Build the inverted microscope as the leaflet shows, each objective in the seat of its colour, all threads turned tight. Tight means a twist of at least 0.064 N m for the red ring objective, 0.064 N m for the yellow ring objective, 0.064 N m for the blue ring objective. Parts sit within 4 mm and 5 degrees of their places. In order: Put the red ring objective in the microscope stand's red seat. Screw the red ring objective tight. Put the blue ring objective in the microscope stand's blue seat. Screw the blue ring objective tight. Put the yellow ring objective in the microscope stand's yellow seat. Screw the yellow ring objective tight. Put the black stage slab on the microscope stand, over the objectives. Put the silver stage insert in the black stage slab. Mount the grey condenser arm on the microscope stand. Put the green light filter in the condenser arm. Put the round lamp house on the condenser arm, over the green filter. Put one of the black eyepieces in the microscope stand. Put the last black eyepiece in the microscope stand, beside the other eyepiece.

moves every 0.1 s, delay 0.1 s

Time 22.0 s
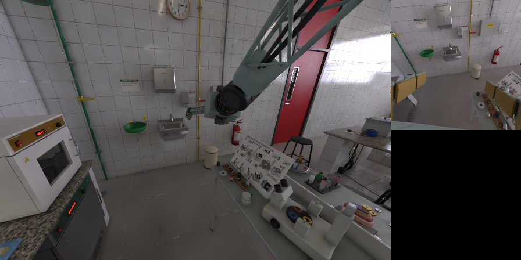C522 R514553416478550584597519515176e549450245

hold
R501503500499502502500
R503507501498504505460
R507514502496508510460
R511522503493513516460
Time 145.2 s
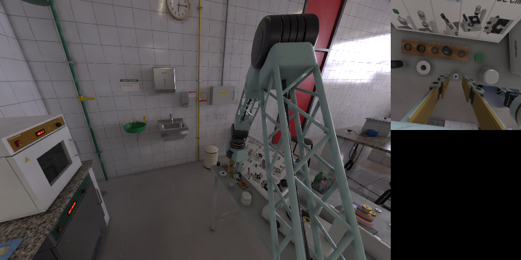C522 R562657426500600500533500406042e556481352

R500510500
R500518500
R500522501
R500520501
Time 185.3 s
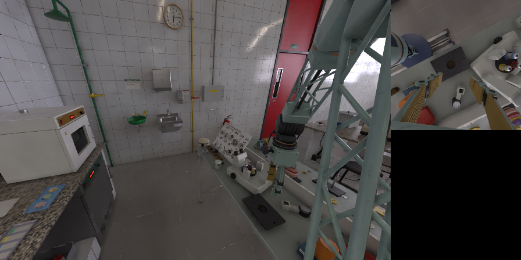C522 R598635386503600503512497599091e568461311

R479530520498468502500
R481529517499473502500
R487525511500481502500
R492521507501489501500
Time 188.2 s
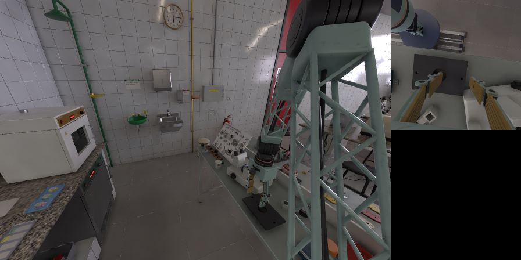C522 R588666394500600499466501594091e573477343

R499509499
R500504500
hold
R500500501
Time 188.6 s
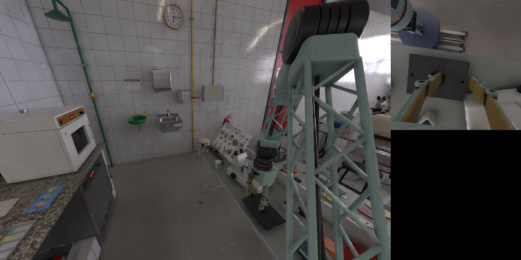C522 R588670394500600499466501594091e573479345

R500501500500500500460
R500500500
hold
hold
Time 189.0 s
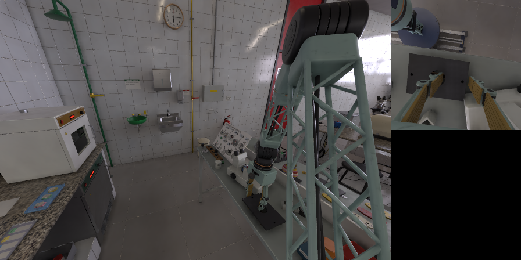C522 R588670394500600499466500594072e573479345

hold
hold
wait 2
R500496499
R501491498
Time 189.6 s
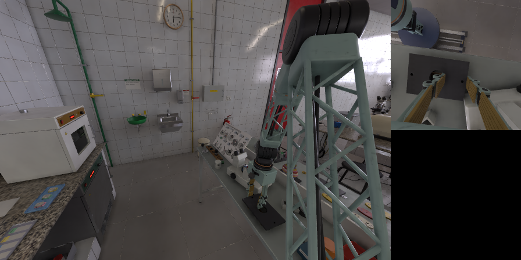C522 R588669394500600500466500594066e573478344

R502482495
R502474494499501500500
R500465498500502500500
R498460505500504499500
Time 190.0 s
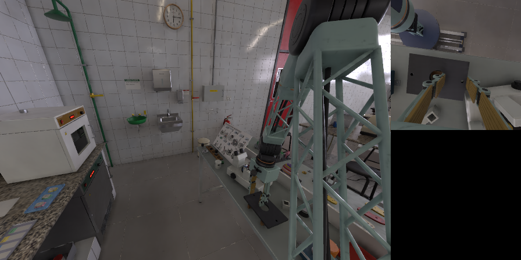C522 R588659392499600502468498595066e571472334

R494459513501507499500
R491460522502510499500
R490461528503512500500
R490462533503515500500
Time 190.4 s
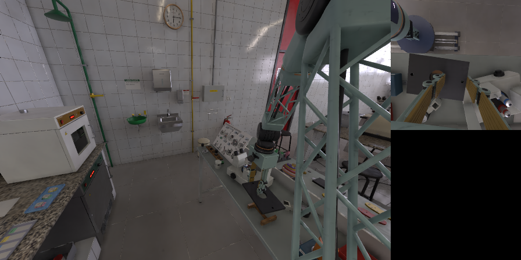C522 R585641401501600505482496598066e565466324

R494467538502520501500
R499472541500524502500
R505478546498529502500
R507480548498533502500
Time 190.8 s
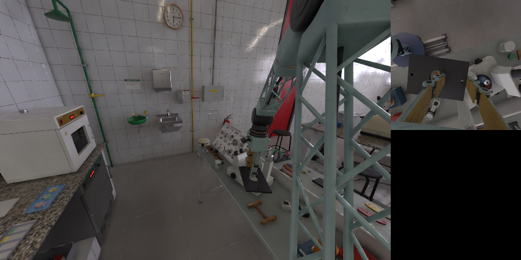C522 R584628419500600503521497598066e564467328

R511484548498533501500
R515487544498530501500
R522492540499526500500
R530497534500522500500
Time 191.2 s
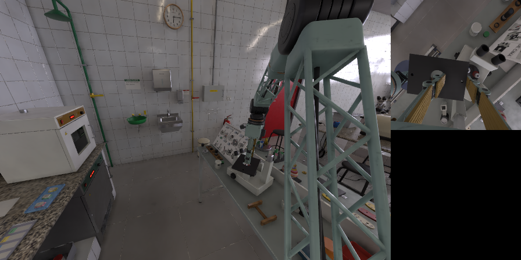C522 R590623439499600498564502577066e568476342

R538503527501517499500
R544507522501513499500
R540511516502509500500
R534512511502507499500
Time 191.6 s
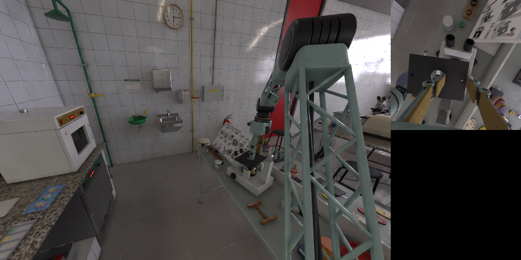C522 R607626449498600499579502561066e577484351

R523513504501504499500
R514512500500502499500
R507510498
R502505497
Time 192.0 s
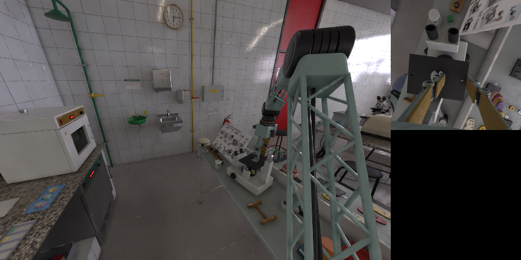C522 R614632450500600500582500557066e581487354

hold
hold
R500498499
R500499499499500502500
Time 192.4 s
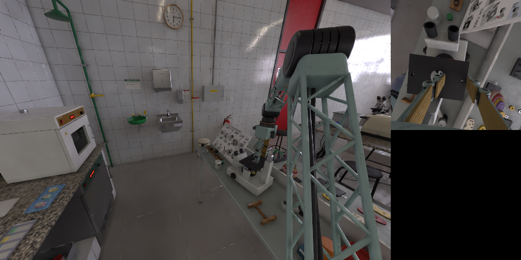C522 R614632450500600500582500557066e581487354

hold
R500498500
hold
hold
R500501500
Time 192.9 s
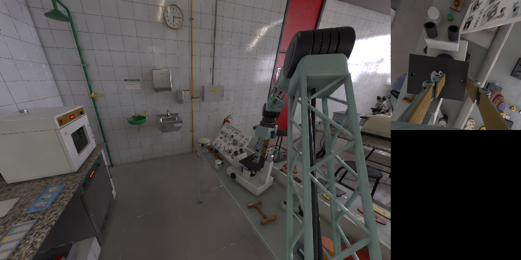C522 R614632450499600500582501557066e581487354

R499504501
R499506501
R499505500
R500504499
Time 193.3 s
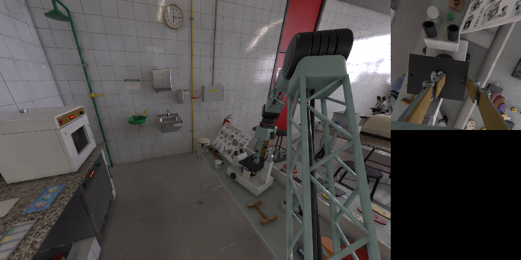C522 R614635450499600500582501557066e582489355

R500503500
R500502500
R500503500
R500505500
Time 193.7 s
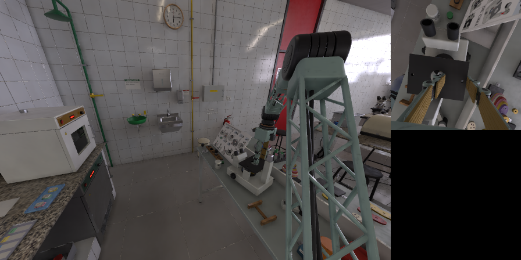C522 R614637450499600500582501557066e582489356

R500508500
R500506500
R500503500
hold
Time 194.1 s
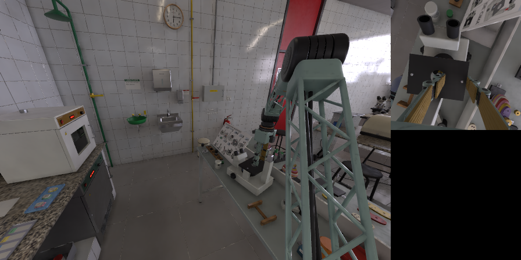C522 R614640450499600500582501557066e582490357

hold
hold
R500500500500500500521
hold
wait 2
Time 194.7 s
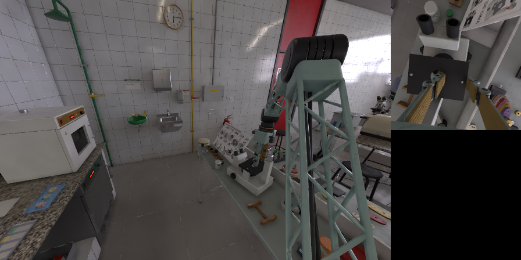C522 R614641450499600500582501557072e582490358

hold
hold
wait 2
R500496500
R500491500
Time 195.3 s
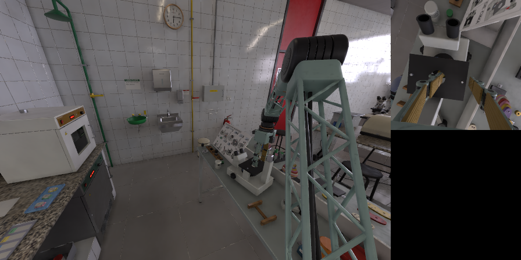C522 R614640450499600500582501557087e582490357

R498482501500499500500
R496475504500497499481
R489470510501494498500
R481470516503489497500
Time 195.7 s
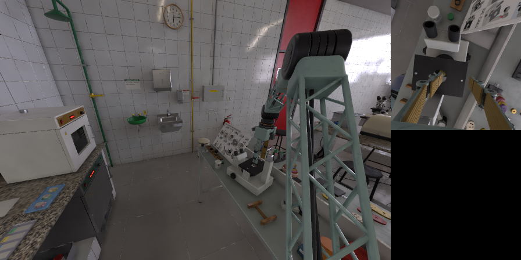C522 R613631452500600500580500560087e579487354

R473473524504484496500
R468477530505481495500
R464479534505479495500
R462479534506478494500
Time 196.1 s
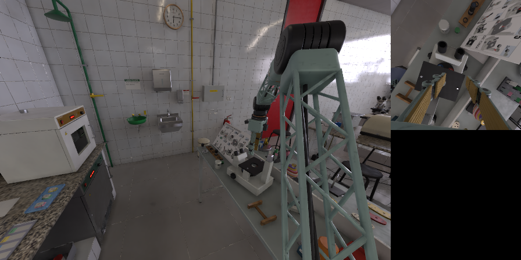C522 R600620463506600507562491578068e569484353

R463484534506478494500
R463490533505477494500
R463499534504474493500
R463508534503472492500
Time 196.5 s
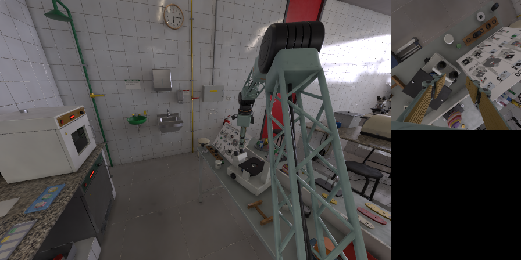C522 R585614476511598515534482592068e561484355

R463515535503471491500
R463520534502471491500
R463521533501470491500
R463522533501470490500
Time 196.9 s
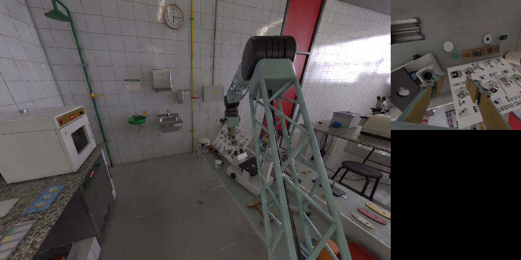C522 R567620492516596524483479596068e549492366

R463522534502471490500
R463522534503472491500
R464523533502474491500
R464524533502476492500
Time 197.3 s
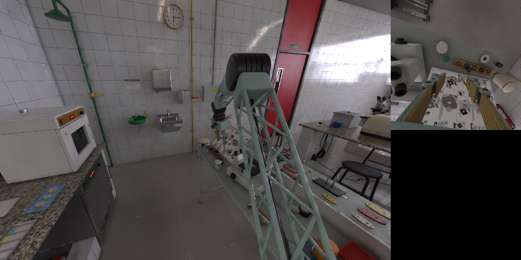C522 R550629507518593531441485579068e539502375

R464526532502479493500
R466526532503481494500
R466526531503482494500
R467527531503482494500
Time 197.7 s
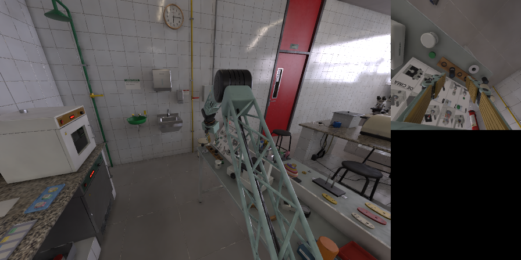C522 R534640521518591538418493556068e531514384

R470526530503484494500
R476525527504487495500
R483522521503490497500
R491519515503494499500
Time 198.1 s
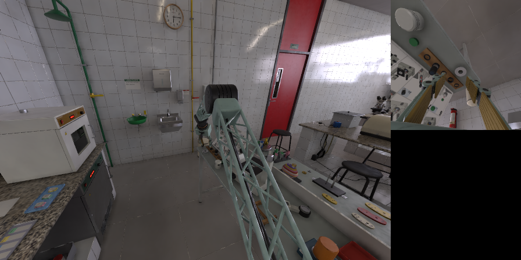C522 R521651533517589543407500536068e524526392

R499514509502497500500
R502508504
hold
R501501500
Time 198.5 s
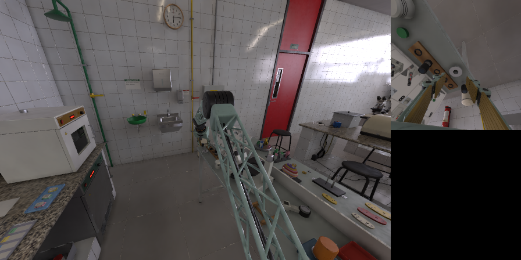C522 R520656537516588545405501533068e524529394

hold
hold
hold
hold
R501504502
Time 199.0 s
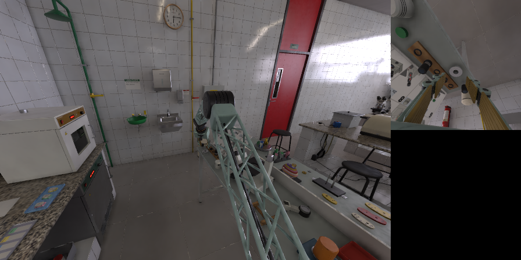C522 R520656537516588545405500533068e524529394

R502509505
R504516508
R505520511501501500500
R505524512
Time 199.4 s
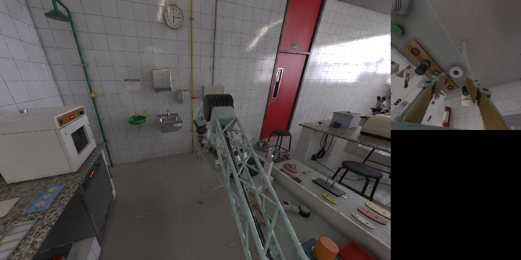C522 R521662540516588545406500533068e524535398

R505524513
R504518510
R503513507
R501508504
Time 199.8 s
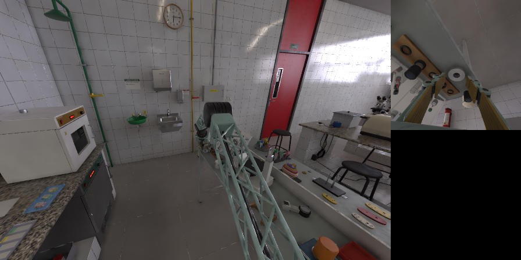C522 R523671544516588545406500534068e525543402

R501504503
R500501501
hold
hold
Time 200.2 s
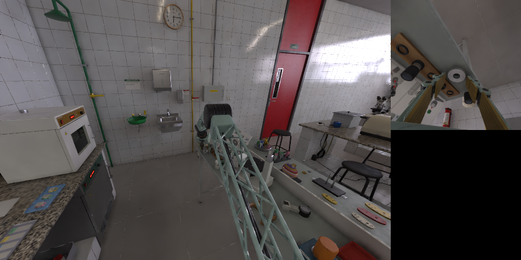C522 R523672545516587546406500533068e525544402

hold
hold
R500500500500500500474
hold
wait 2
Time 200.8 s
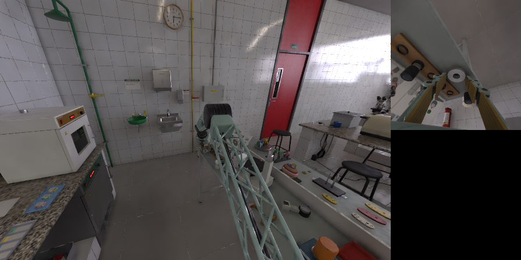C522 R523672545516587546406500533056e525544402

hold
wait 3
R500496499
R500491497
R500484490
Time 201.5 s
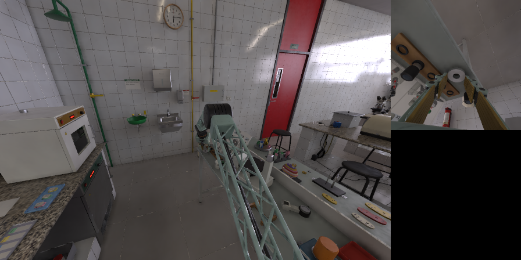C522 R523671545516587546406500533056e525543401

R501481481498501500500
R504480469496502499500
R506482460495503499500
R508484452495503498500
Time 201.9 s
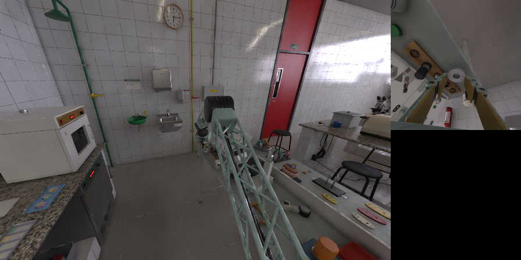C522 R525663534517588544406501535056e526528394

R509486448494504498500
R511486447493504498500
R512486448493504498500
R514484449494505498500
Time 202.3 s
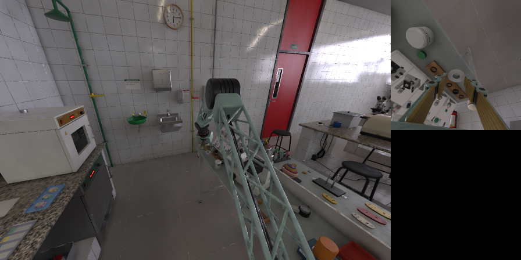C522 R529656512521589540408505538056e527511381

R517483450495506498500
R519481451496506498500
R521481452497506498500
R521480453497506498500
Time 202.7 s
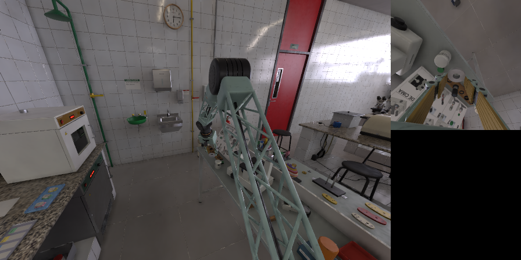C522 R536649490526590536411508544056e529496368

R521480453497506498500
R521479453498506498500
R521479453498506498500
R521480453499506498500
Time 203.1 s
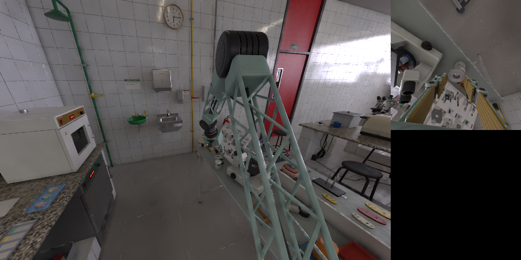C522 R544641472529589534414509550056e532485357

R521480453499506498500
R523480454499507498500
R526481458499507499500
R532485467500508499500
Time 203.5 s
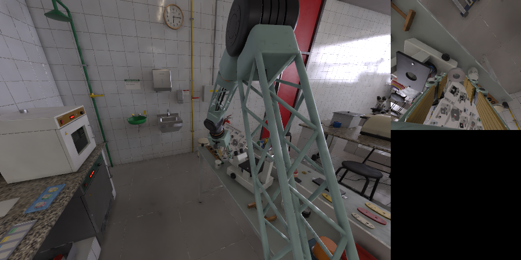C522 R555631449534588534419509558056e538471336

R539487477501509499500
R547490489501510499500
R553493496501510499500
R555494500502510498500
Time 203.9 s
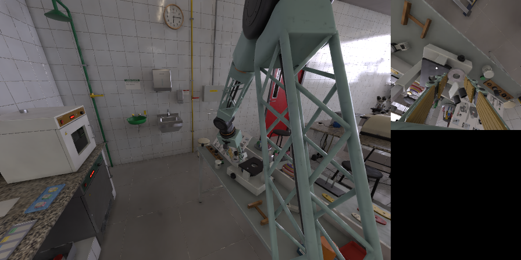C522 R573625441537587531426507567056e546468331

R555494501503510498500
R549497501503509498500
R542502502503508498500
R528506501502505497500
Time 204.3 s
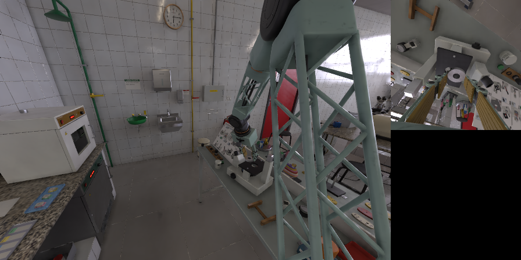C522 R595624441541586529436505577056e554469333

R517510501501503498500
R507510501501502498500
R502507500
R499503500
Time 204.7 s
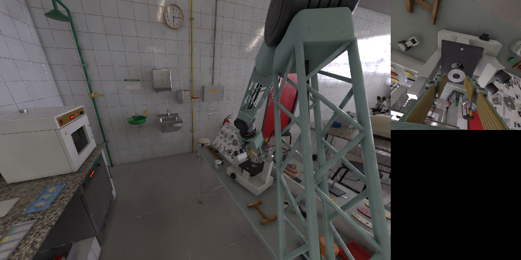C522 R602628442544585528440505580056e555471336

hold
hold
hold
hold
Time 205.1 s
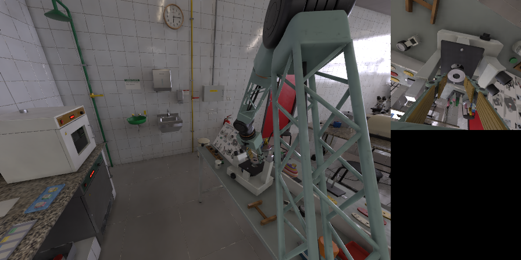C522 R602628442545585528440505580056e555471336

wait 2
R501505500
R501509500
R501511500
R500509500
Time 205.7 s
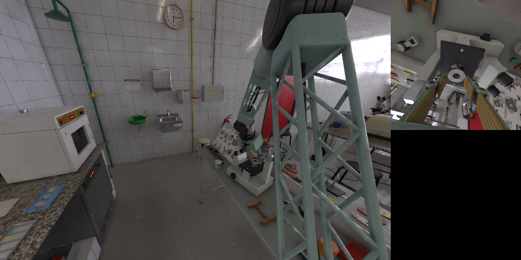C522 R602631442545585528440505580056e556472338

R500507500
R500504500
R500502500
R500502500
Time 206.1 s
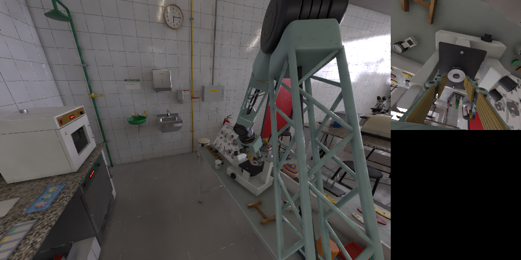C522 R602634442545585529440505580056e556473340

R499501500
R498500500
hold
R499501500
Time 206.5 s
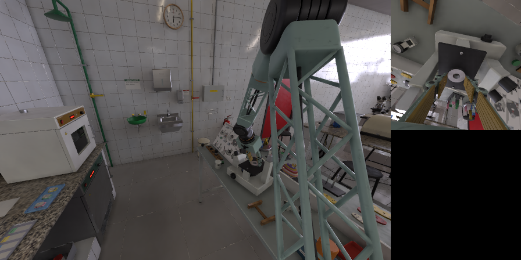C522 R602634442545585529440505580056e556474340

R500502500501500502500
R501502500501500504500
R502502499501499505500
R502502499501499504500
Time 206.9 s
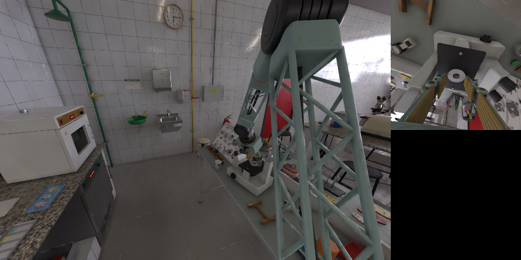C522 R602635442542586529439502580056e558473339

R502501500501500503500
R501501500
hold
hold
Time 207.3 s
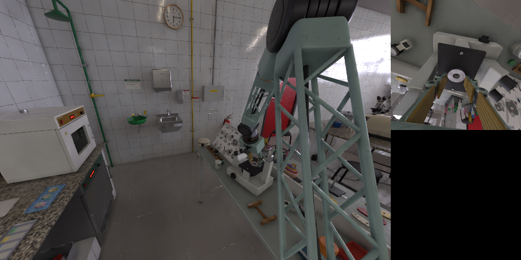C522 R602635442538587530439499579056e559473339

hold
R500501500500500500513
hold
hold
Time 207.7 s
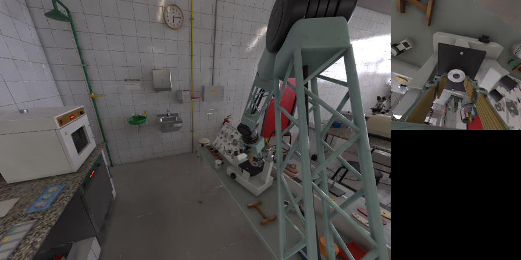C522 R602635442539587530439500579057e559473339

hold
hold
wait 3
R499497500
R498492499
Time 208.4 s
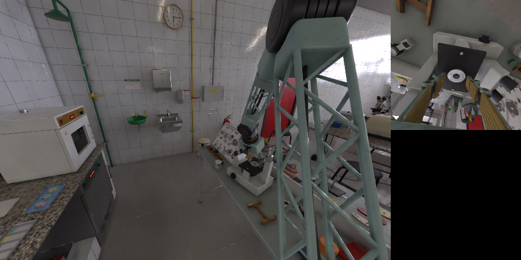C522 R602636442539587530439499579069e559473339

R496484496
R492479492499500501487
R486479485498501501500
R480483478498501502500
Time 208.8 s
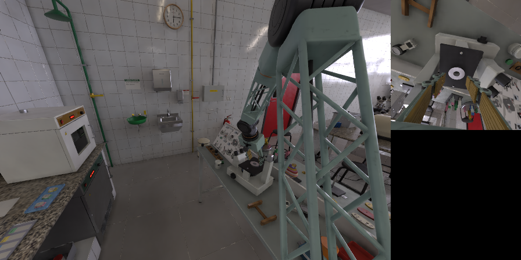C522 R600628439538587530439499580069e556468331

R474492469497502504500
R471499463497503505500
R470505461496503505500
R474508459495505506500
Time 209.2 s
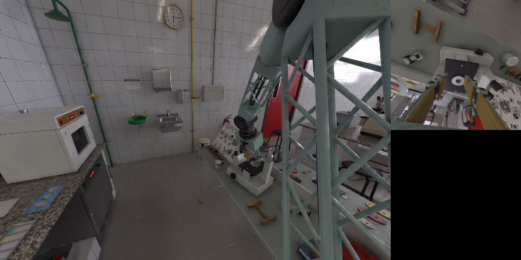C522 R588625425535590526442499581056e552463320

R487511460495510508500
R500513461495515510500
R516515462495521512500
R528517464495526514500
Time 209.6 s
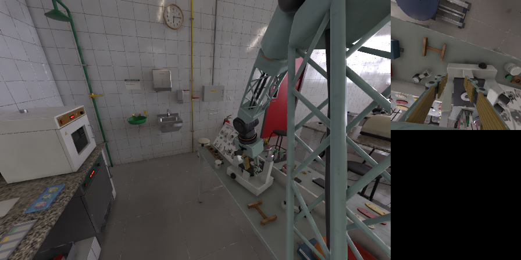C522 R585630407528594517457497590056e554461315

R536519467496529514500
R539519472497529512500
R542519478497526510500
R545520485498523508500
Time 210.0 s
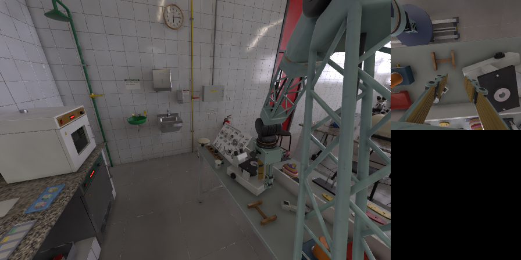C522 R600637394513599504499496600056e569464319

R547520491499521506500
R547519494499519504500
R543520496499516503500
R536520496500513502500
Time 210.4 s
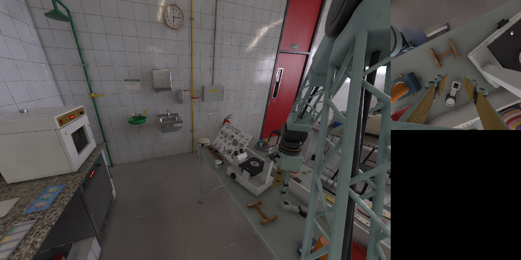C522 R621646390502600500530499596056e586471326

R526519498500509501500
R515517498500505499500
R507512500500502498500
R502507500
